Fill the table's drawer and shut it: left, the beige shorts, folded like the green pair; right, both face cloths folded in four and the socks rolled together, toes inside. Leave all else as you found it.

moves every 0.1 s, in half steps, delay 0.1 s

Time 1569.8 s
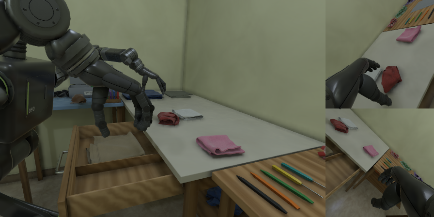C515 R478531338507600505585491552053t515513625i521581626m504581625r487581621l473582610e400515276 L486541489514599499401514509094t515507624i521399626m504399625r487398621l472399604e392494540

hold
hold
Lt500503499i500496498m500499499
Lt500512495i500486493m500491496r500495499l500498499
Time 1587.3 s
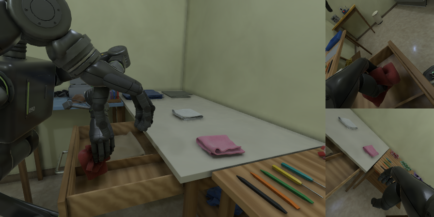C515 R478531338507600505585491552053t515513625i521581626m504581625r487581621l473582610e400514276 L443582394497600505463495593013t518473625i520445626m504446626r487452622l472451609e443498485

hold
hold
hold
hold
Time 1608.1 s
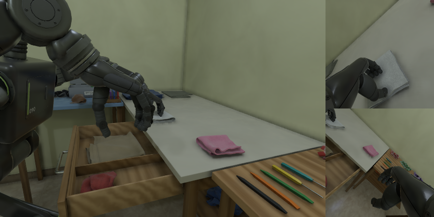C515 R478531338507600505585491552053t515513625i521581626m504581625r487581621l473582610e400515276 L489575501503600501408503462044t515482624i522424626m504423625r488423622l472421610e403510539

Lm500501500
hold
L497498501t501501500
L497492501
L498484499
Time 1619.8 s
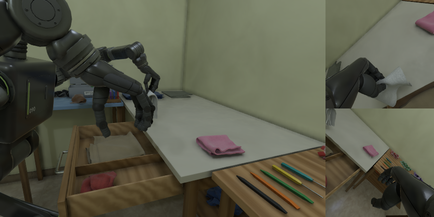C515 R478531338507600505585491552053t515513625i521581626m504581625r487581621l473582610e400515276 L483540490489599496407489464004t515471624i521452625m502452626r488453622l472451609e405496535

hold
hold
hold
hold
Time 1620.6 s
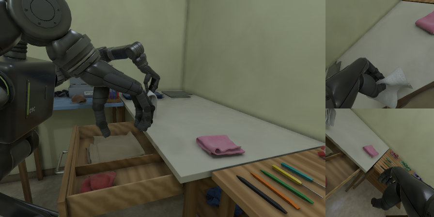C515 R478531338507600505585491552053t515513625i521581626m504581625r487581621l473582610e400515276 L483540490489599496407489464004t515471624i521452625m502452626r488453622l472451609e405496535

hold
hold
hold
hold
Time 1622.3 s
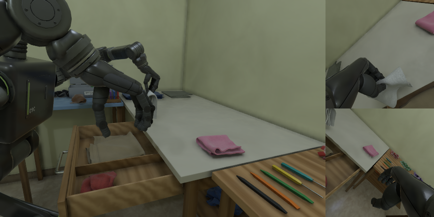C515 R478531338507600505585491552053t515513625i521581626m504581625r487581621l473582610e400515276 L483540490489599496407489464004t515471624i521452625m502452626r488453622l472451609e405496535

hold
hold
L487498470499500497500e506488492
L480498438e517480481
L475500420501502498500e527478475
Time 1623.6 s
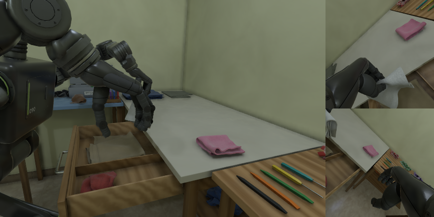C515 R478531338507600505585491552053t515513625i521581626m504581625r487581621l473582610e400515276 L475542456493600497406492466004t515471624i521451625m502452626r488453622l472451609e419487520

L489506433501502498500
L491508432
L494506431
L493510429499500497500
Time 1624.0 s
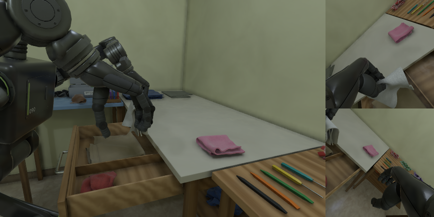C515 R478531338507600505585491552053t515513625i521581626m504581625r487581621l473582610e400515276 L473544441494600498406494467004t515471624i521451625m502452626r488453622l472451609e427485509

L494512427e534494430
L496514426499498497500e530492428
L496516428
L497518430
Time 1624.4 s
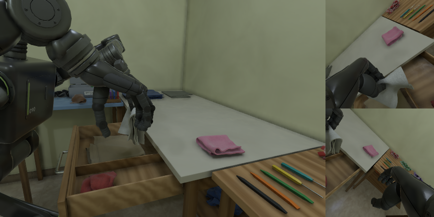C515 R478531338507600505585491552053t515513625i521581626m504581625r487581621l473582610e400515276 L473546426495600498406495466004t515471624i521451625m502452626r488453622l472451609e434483495

L497516435501500498500
L499518440
L499520445499500497500
L501520454499498497500
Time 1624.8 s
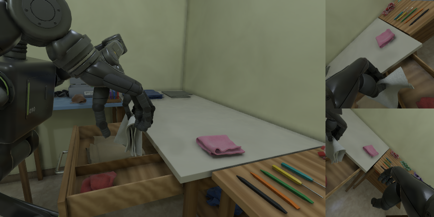C515 R478531338507600505585491552053t515513625i521581626m504581625r487581621l473582610e400515276 L473550412496600499406495466004t515471624i521451625m502452626r488453622l472451609e439485481

L501520463e508506453
L502520470
L501520474
L501522478e514530474
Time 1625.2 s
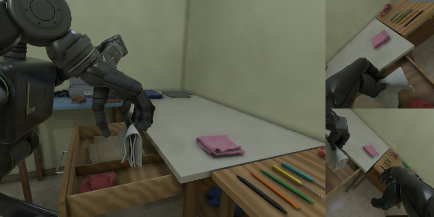C515 R478531338507600505585491552053t515513625i521581626m504581625r487581621l473582610e400515276 L474555403497600498406496465004t515471624i521451625m502452626r488453622l472451609e442487472

L502524481e517542481
L503524484501498498500e519552482
L502526486e518554484
L500524489e516554490
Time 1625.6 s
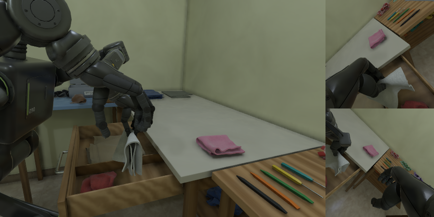C515 R478531338507600505585491552053t515513625i521581626m504581625r487581621l473582610e400515276 L475561399497600499407497465004t515471624i521451625m502452626r488453622l472451609e445495468

L498526495e513552495
L498516499
L497504501
hold
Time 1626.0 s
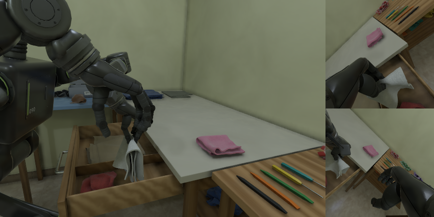C515 R478531338507600505585491552053t515513625i521581626m504581625r487581621l473582610e400515276 L475566397497600499407497464004t515471624i521451625m502452626r488453622l472451609e447504467

hold
hold
hold
hold
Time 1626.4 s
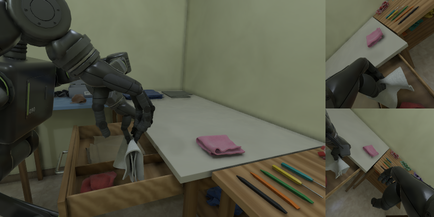C515 R478531338507600505585491552053t515513625i521581626m504581625r487581621l473582610e400515276 L475566397497600499407497464004t515470624i521451625m502452626r488453622l472451609e447504467

hold
hold
hold
hold
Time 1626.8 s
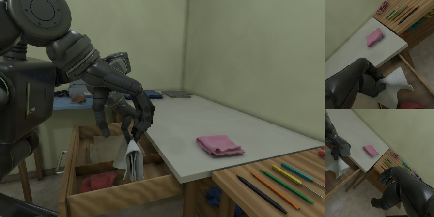C515 R478531338507600505585491552053t515513625i521581626m504581625r487581621l473582610e400515276 L475566397497600499407497464004t515470624i521451625m502452626r488453622l472451609e447504467

hold
hold
hold
hold
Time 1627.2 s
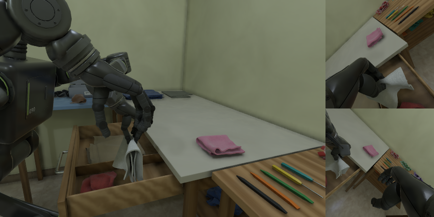C515 R478531338507600505585491552053t515513625i521581626m504581625r487581621l473582610e400515276 L475566397497600499407497464004t515470624i521451625m502452626r488453622l472451609e447504467

hold
hold
hold
hold
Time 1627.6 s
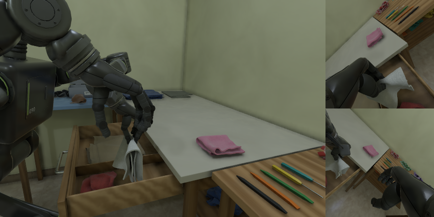C515 R478531338507600505585491552053t515513625i521581626m504581625r487581621l473582610e400515276 L475566397497600499407497464004t515470624i521451625m502452626r488453622l472451609e447504467

L501510503498498504500e505524504
L505522504498498505500e508546506
L506528507497500507500e507552508
L506526507498500505500e505542509
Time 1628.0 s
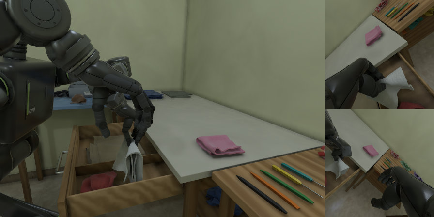C515 R478531338507600505585491552053t515513625i521581626m504581625r487581621l473582610e400515276 L476569397494600498407494464004t515471624i521451625m502452626r488453622l472451609e448508468

L506524507498500505500
L505526504497500507500
L507522503497500507500
L508524506498500505500
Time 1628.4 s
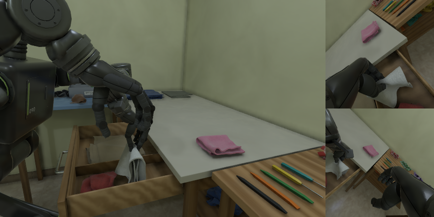C515 R478531338507600505585491552053t515513625i521581626m504581625r487581621l473582610e400515276 L477575398489599496407489464004t515471624i521451625m502452626r488453622l472451609e449515470

L508522506500500500500
L506520505503500493500
L506520505503500488500
L506518505503500488500e501520494
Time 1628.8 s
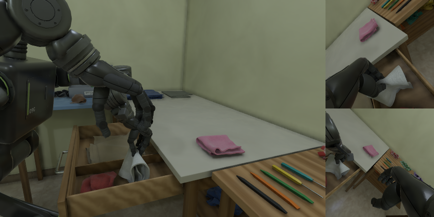C515 R478531338507600505585491552053t515513625i521581626m504581625r487581621l473582610e400515276 L479579399491600497407490464004t515471624i521451625m502452626r488453622l472451609e449518470

L508518506503500488500e500526496
L508518506505500489500e501528494
L508518506505500489500e499526493
L509518504504500486500e499528493
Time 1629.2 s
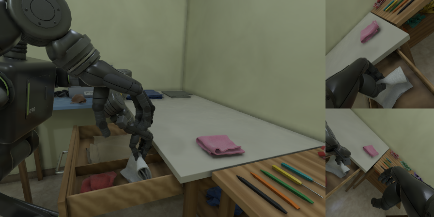C515 R478531338507600505585491552053t515513625i521581626m504581625r487581621l473582610e400515276 L481584400499600500407499464004t515470624i521451625m502452626r488453622l472451609e449523469

L507516503506500483500e498530490
L505518504506500481500e498538490
L505516504507500479500e496542489
L505516504508500477500e494542489
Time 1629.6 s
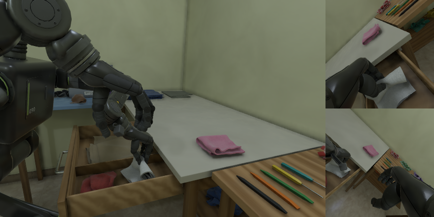C515 R478531338507600505585491552053t515513625i521581626m504581625r487581621l473582610e400515276 L484588401510599504407511464004t515470624i521451625m502452626r488453622l472451609e449529468

L503516503508500477500e492544488
L505516504508498477500e492542488
L505516504508498477500e490542489
L505516504508500477500e490542489
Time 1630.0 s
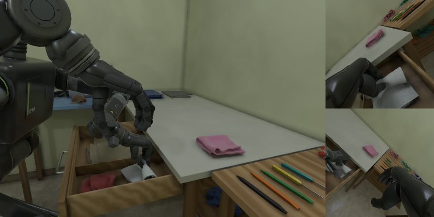C515 R478531338507600505585491552053t515513625i521581626m504581625r487581621l473582610e400515276 L486591401526596510411527465004t515469624i521450626m502451627r488453622l472451609e447538466

L503516503507500479500e489542491
L503516503507500479500e487542490
L505514504508500477500e485540489
L503512503507500479500i497521490e485538489
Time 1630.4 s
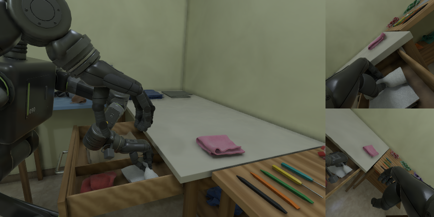C515 R478531338507600505585491552053t515513625i521581626m504581625r487581621l473582610e400515276 L487595402540591515416542467004t515469624i522450626m502451627r488453622l472451609e445546465

L501508503506500487500e490526493
Le495510496
hold
hold
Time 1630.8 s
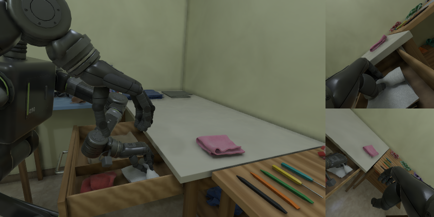C515 R478531338507600505585491552053t515513625i521581626m504581625r487581621l473582610e400515276 L488596402546587518419550468004t515469624i522449626m502451627r488453622l472451609e443552464

L499494502
L503490503e499508502
L505488504e496512505
L505490504e494512504
L505486504e495508502
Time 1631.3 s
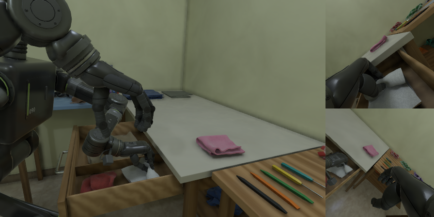C515 R478531338507600505585491552053t515513625i521581626m504581625r487581621l473582610e400515276 L489595403546587518419550468004t515469624i522449626m502451627r488453622l472451609e443553464

L503488503e497510503
L504488502499500497500e497510501
L504488502e497508501
L501492503e497504501
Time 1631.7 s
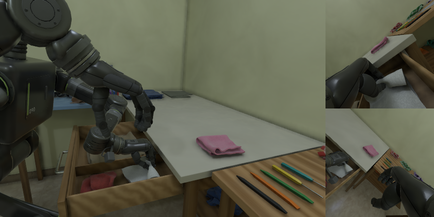C515 R478531338507600505585491552053t515513625i521581626m504581625r487581621l473582610e400515276 L490593403547587518419550468004t515469624i522449626m502451627r488453622l472451609e442555465

Le498502499
hold
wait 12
Lt504468487i497519491m503510494r500499500l500499501
Lt502480493i499504498m502501496r499492501l498492502
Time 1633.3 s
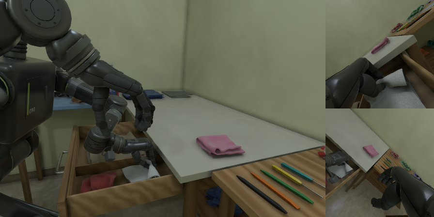C515 R478531338507600505585491552053t515513625i521581626m504581625r487581621l473582610e400515276 L491592403547587518420550468004t515469624i522449626m502451627r488453622l472451609e442555465

Lt501498499i499490500m501486500r499484500l499482501
Lt500509501i499488499m501484499r500482501l500481500
Lt500511501i499484499m502487499r501489499
Lt500511501i500487499m501490499r501492499l501493499
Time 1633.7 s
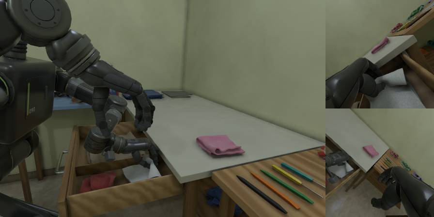C515 R478531338507600505585491552053t515513625i521581626m504581625r487581621l473582610e400515276 L491592403547586518420550468014t515469624i521440626m503438626r487438622l471435610e442555465

Lt500503500i500494500m501495499r500495499l501497499
Lm500498500
Li500501500
Lt500499500i500501500
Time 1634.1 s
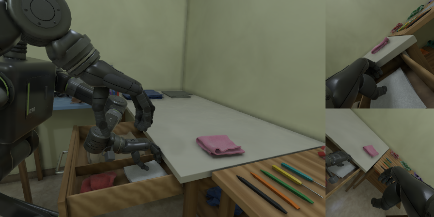C515 R478531338507600505585491552053t515513625i521581626m504581625r487581621l473582610e400515276 L490592403547586518420550468032t515477624i521429625m504431625r488430622l472428609e442555465

hold
hold
hold
hold
Lm500498500
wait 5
Lm499498501
hold
hold
Rt500504500i500496500m500496500r501496500l500498500 L496494500499500502500
Rt500505500i500498500m500499500l500497500 L492492499m500498500e495512498
Rt501515498i500492499m500496500r500497500 L488488497498500504500e493516497
Rt500502500i500498500m500499500 L484486497500500504500m501501500e493514497
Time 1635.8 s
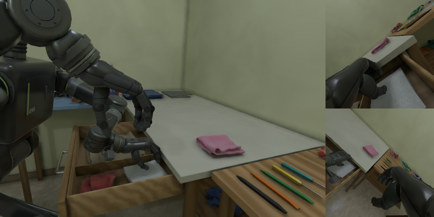C515 R478531338507600505585491552048t515516625i521578626m504578625r488578621l473580610e400515276 L490591403546587518419550468032t515476624i521430625m503429626r488430622l472428609e441556465

Rt501510498i500493499m500495499 L484482497500500504500
Rt500494500i500502500m500499500 L484480497498502504500
R499500502 L484472497496502509500
R502500501t499493501 L483464499495504515500e511478505
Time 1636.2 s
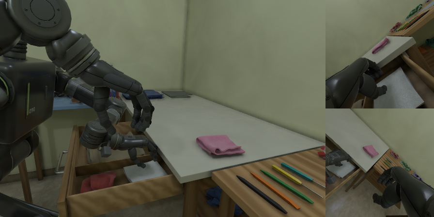C515 R478531338507600505585491552035t516524623i521573625m504575625r487577621l473579610e400515276 L487589402544588517418547468032t515476624i521430625m504430626r488430622l472428609e440558465

R505502498 L479456502494504517500e515470507
R506504496 L478448505494504517500e517460510
R509506495 L476440504494504519500e524438511
R510506493 L475436506494504519500e526416514
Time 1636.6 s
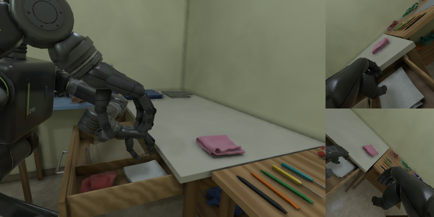C515 R479532337507600505585491552044t515517624i521576625m504576625r487577621l473579610e400515276 L483581402534593512412536469032t515476624i521430625m504430626r488430622l472428609e443552467

R511506494 L476434509494504519500e523414517
R512506492 L475434511494504519500e518424519
R514508493 L478438514494504519500e511440518
R514508493 L481442518494506517500e506452520
